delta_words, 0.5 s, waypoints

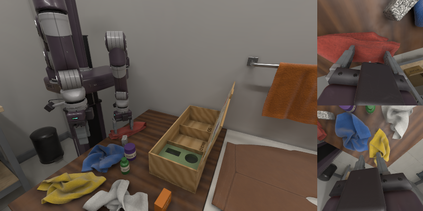R -282 341 470, 0 100 0, 27 0 -96, 36. L -216 506 776, -5 100 -5, -86 -7 -51, 88. Base. Camera 532, 0 41 91, 100 1 0

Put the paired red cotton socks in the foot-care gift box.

R right 0 L right 32 up 46 away 24 tipaway 1 ccw 6 tipleft 2 close 16 B500500500
